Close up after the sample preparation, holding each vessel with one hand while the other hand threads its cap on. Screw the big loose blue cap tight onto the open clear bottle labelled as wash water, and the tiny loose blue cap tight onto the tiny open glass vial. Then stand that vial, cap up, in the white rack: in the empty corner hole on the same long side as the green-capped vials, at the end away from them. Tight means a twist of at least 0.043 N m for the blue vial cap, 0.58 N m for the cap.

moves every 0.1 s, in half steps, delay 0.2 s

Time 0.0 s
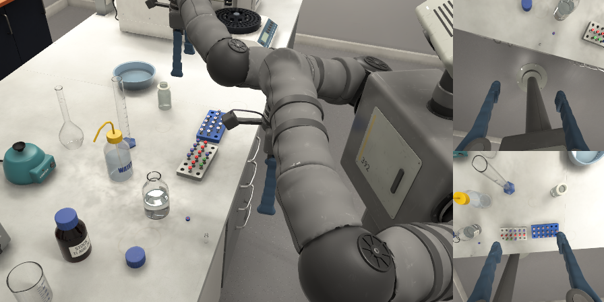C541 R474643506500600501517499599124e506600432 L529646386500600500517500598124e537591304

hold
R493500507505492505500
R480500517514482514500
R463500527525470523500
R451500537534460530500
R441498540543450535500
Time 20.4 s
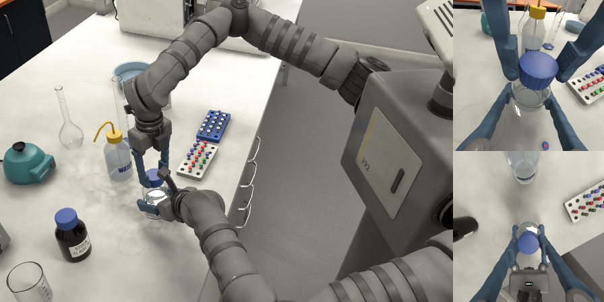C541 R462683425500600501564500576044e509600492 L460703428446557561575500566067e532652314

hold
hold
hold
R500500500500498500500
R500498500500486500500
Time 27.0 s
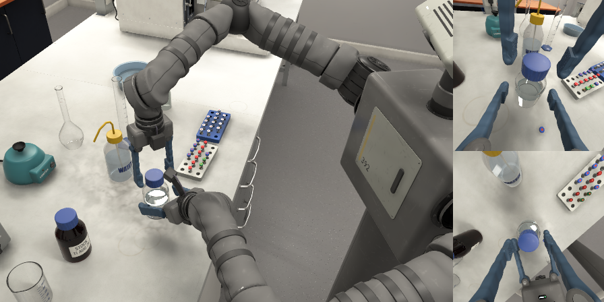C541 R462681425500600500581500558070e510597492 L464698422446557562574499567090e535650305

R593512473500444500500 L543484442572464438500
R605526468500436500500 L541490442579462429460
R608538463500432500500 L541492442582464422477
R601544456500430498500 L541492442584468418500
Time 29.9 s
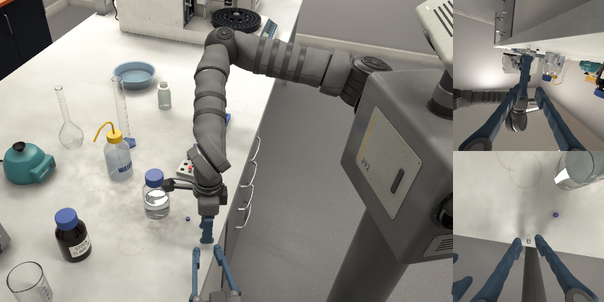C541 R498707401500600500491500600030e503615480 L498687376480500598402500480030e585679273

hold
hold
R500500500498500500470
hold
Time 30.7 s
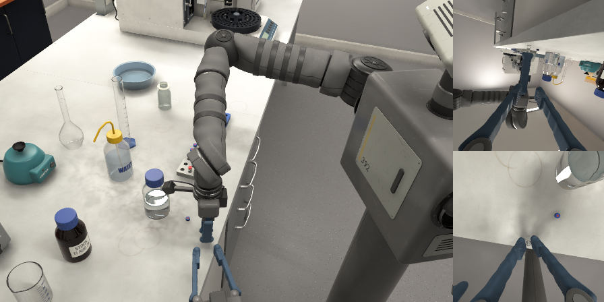C541 R498709401500600500491500600008e503617480 L498687376480500598402500480030e585679273

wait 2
R500490500 L497500510
R500478498 L495500523
R499456492500498500500 L493500537
R496438484502494500500 L492500544
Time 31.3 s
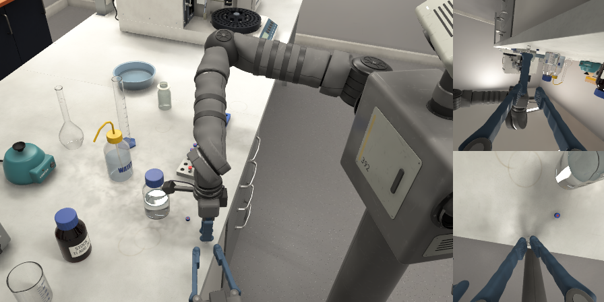C541 R498709401500600500491500600007e503616481 L498687376480500598402500480030e585679273

R495418475502490500500 L492500542
R491408467502488500500 L493500535
R491408463500488500500 L495500523
R493418465500490498500
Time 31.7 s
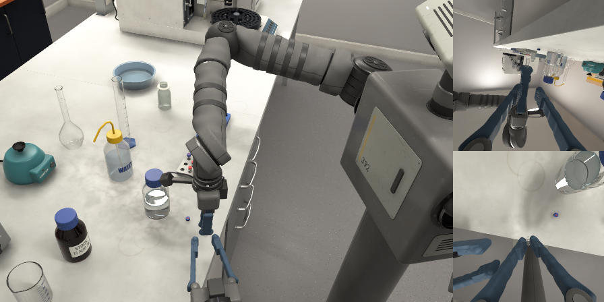C541 R497697398500600500487500599007e503610479 L497687384480500598402500480030e581680276

R494438473500492500500
R495456480500494500500
R496476488
hold
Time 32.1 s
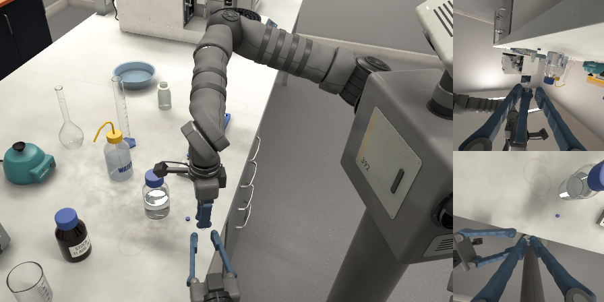C541 R496685393500600500482500598007e504602474 L496687386480500598402500480030e580681278

hold
hold
L499500506
L498502512
L495502523
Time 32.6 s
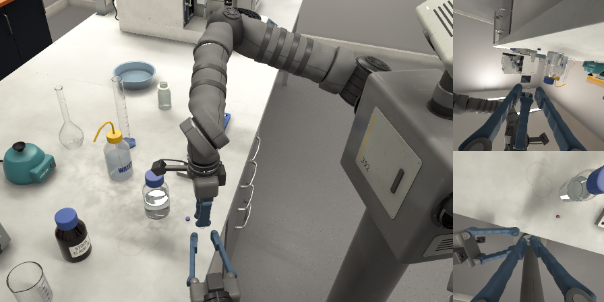C541 R495682391500600500480500598007e504600473 L496687386480500598402500480030e580681278

L494502531e482502513
L493500537
L493500537
L494500531
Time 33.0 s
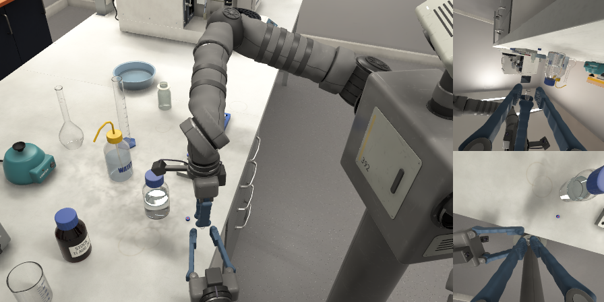C541 R495682391500600500480500598007e504600473 L495687389480500598402500480030e578682279

L495500521
L498500512
hold
hold
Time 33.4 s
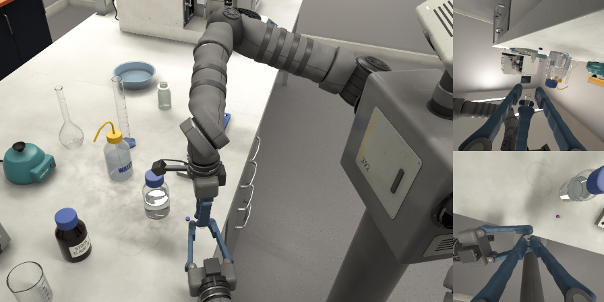C541 R495682391500600500480500598007e504600473 L494687394480500598402500480030e575682282

L500500500500500500470
hold
hold
hold
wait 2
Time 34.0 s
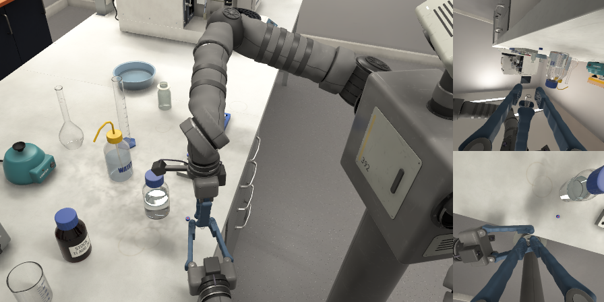C541 R495682391500600500480500598007e504600473 L494687395480500598402500480025e575683282

hold
hold
R500500500500500500514
hold
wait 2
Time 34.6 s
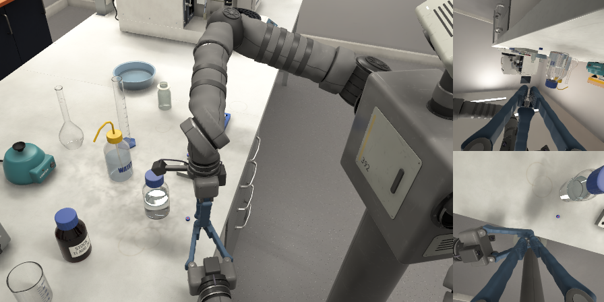C541 R495682391500600500480500598007e504600473 L494687395480500598402500480004e575683282

hold
hold
R500492502500498500500
R499482506500492500500
R494470517502478502500
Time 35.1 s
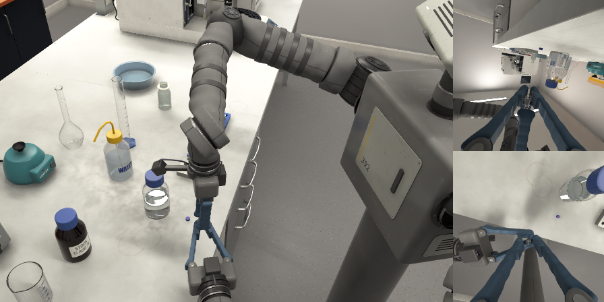C541 R495682391500600500480500598022e504600473 L494687395480500598402500480004e575683282

R488468530504458501500
R480474547506432503500
R474488562508410503500
R471510569513392504500
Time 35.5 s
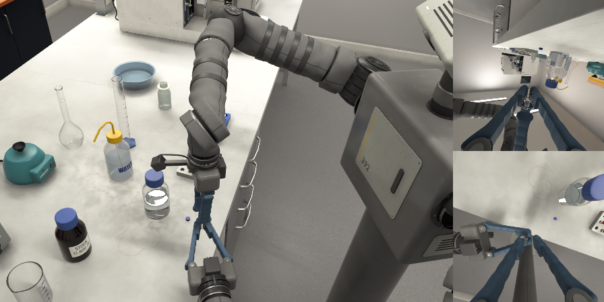C541 R494678394499600501469499595022e505598475 L494687395480500598402500480004e575683282

R471532567515382504500
R474556560516378502500
R473570554518376500500
R477580552520376497500e500594526
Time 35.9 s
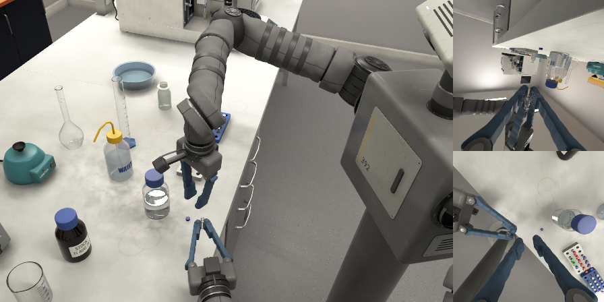C541 R490678405495600505422493562022e505605484 L494687395480500598402500480004e575683282

R476584548522376497500
R480584545522384497500
R481582541522394495500
R484574534518414496500
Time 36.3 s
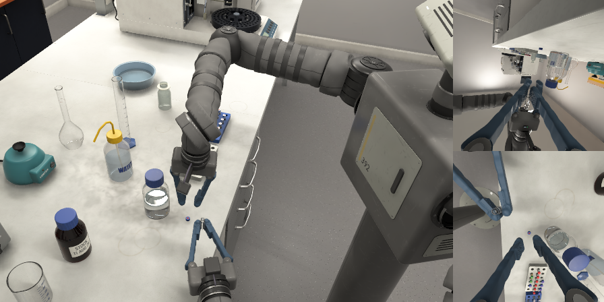C541 R486691414491599511401492492022e505620489 L494687395480500598402500480004e575683282

R487564526514434496500
R492548515508460499500
R497534508504480499500
R498518502
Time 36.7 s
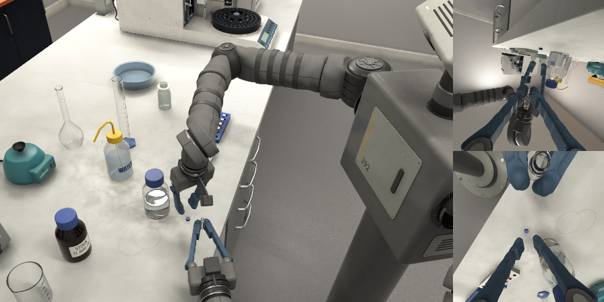C541 R483704420487598515419499441022e507632492 L494687395480500598402500480004e575683282

hold
hold
hold
R500504500
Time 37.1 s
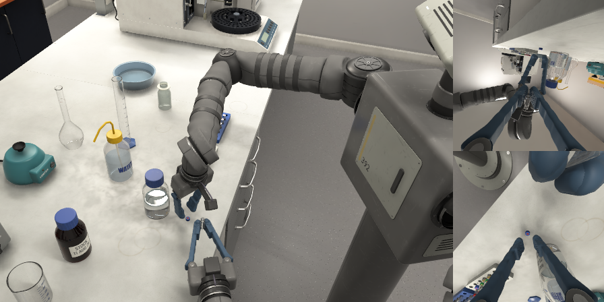C541 R482708421486598516425500434022e508636492 L494687395480500598402500480004e575683282

R500508500
R500516500
R500520500
R502524500
R502522500
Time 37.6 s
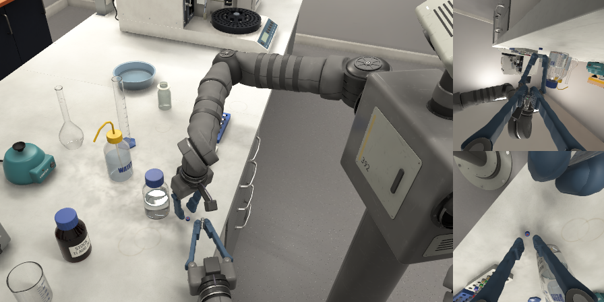C541 R482710421486598516425500434022e508637492 L494687395480500598402500480004e575683282

R500516500
R500510500
R500506500
hold
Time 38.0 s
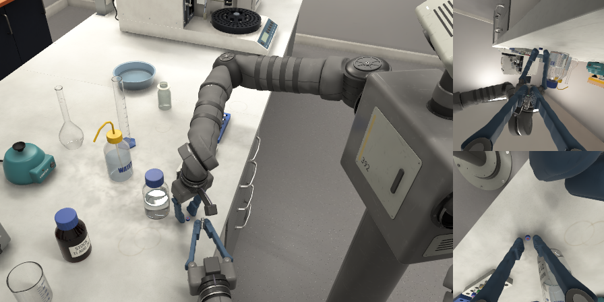C541 R482713421486598516425500434022e508639492 L494687395480500598402500480004e575683282

hold
R500502500500500500478
hold
hold
hold
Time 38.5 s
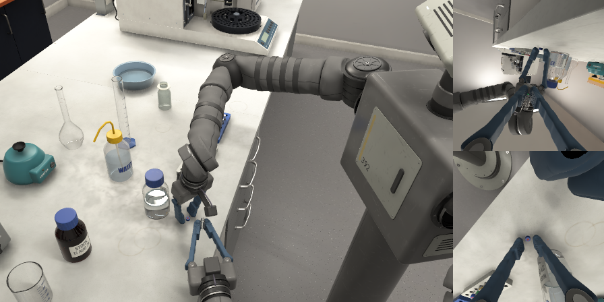C541 R482714421486598516425500434021e508639492 L494687395480500598402500480004e575683282

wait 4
R500490498500496500500
R501478496500488500500
R503458490500470500500
R506442483500448500500
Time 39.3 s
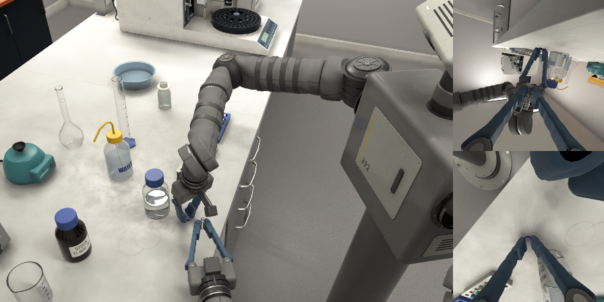C541 R483714421486598516425500434010e508639492 L494687395480500598402500480004e575683282

R509426475500420500500
R512418466500396500500e506490515
R515414460500380500500e506498515
R516414457502372502500e506502513
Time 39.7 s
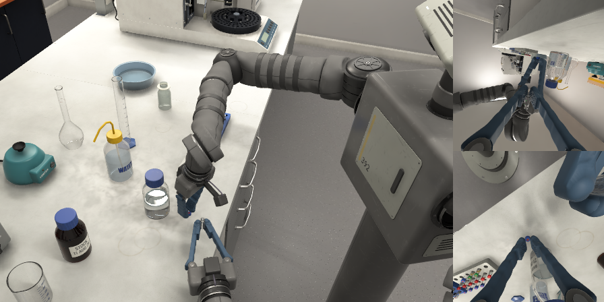C541 R483707419483598512440500420010e508636493 L494687395480500598402500480004e575683282

R516414457500368502500
R518414457500366502500
R520418453500366500500
R521426449502366500500
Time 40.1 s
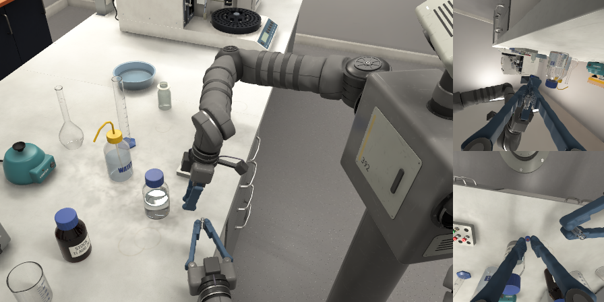C541 R486692412479598499506500400010e509635496 L494687395480500598402500480004e575683282

R524438440502366500500e484514458
R527450434500368500500e480522442
R529466431500378500500
R527478434500394500500
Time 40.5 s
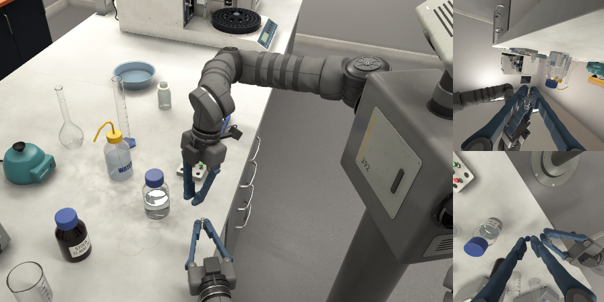C541 R489677402488598484582500443010e508636493 L494687395480500598402500480004e575683282

R521488447500420500500
R515494462498444500500
R507496481498468500500
R503498492
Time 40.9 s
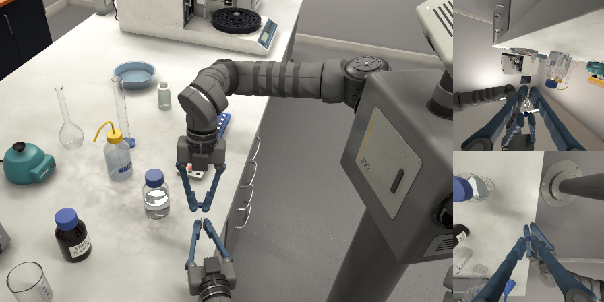C541 R494672391501598480600499504010e504639481 L494687395480500598402500480004e575683282

hold
hold
hold
R502506500
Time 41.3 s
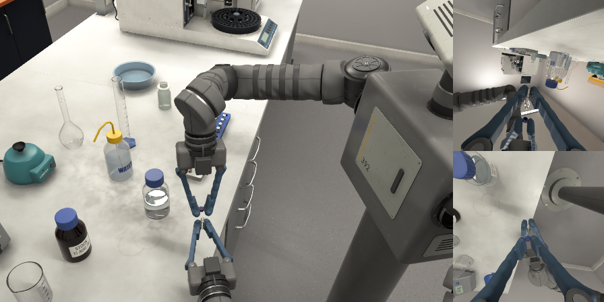C541 R495671389504598479598500518010e504640478 L494687395480500598402500480004e575683282

R502514500
R504524499
R504530499
R504530499
R502528500
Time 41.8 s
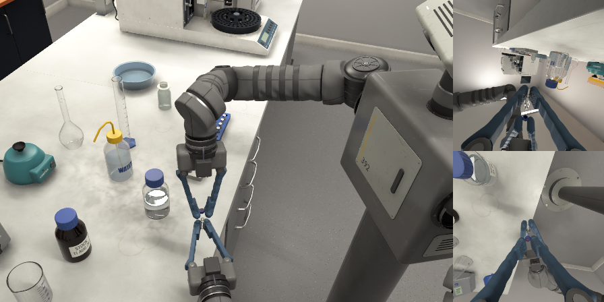C541 R495673389504598479598500518010e504641478 L494687395480500598402500480004e575683282

R502520500
R500516500
R500510500
R500506500
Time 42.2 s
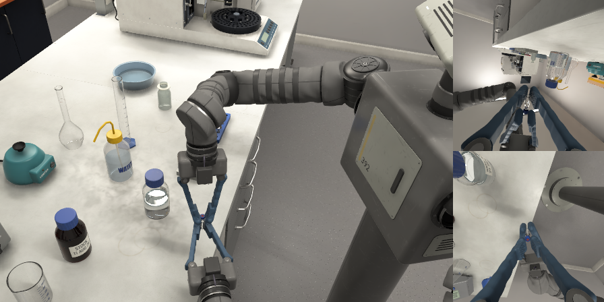C541 R496678388504598479598500518010e505645479 L494687395480500598402500480004e575683282

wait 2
R498502500
R498502498
R500502498
R501502496
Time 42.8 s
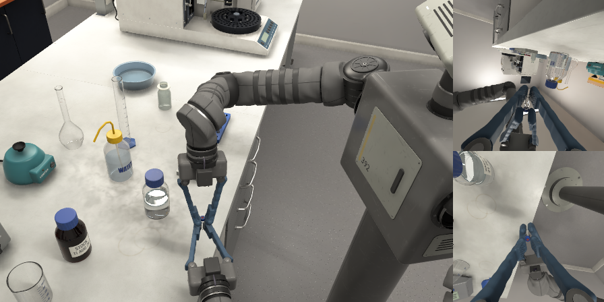C541 R496679388504598479598500518010e505646479 L494687395480500598402500480004e575683282

R504502499
R504502501
R501502504
R499502504
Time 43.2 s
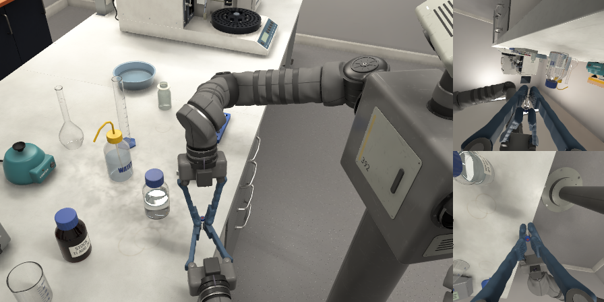C541 R496679388504598479598500518010e505646478 L494687395480500598402500480004e575683282

R496502501
R496502499 L500500500
R497502496
R501502496
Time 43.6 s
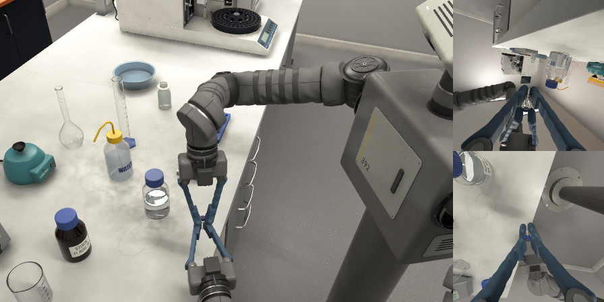C541 R496679389504598479598500518010e505646479 L494687395480500598402500480004e575682282

R502502498
R502502500
R500502502
hold
